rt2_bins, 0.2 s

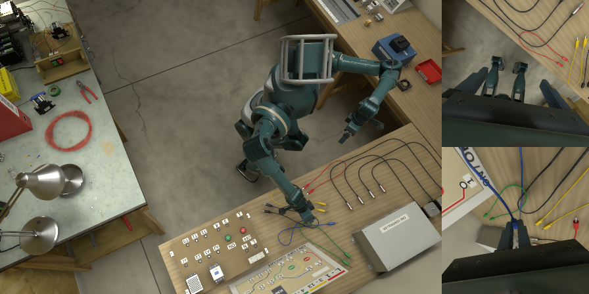R 447 -408 104, 56 11 -82, -74 51 -44, 11. L 352 -14 249, 0 0 -100, 0 -100 0, 110. Base. Camera 291 -876 1532, -24 31 -92, 77 63 1

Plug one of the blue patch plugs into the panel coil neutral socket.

0 100 99 131 93 123 150 255 128 128 128 128 128 128 0 128 128 128
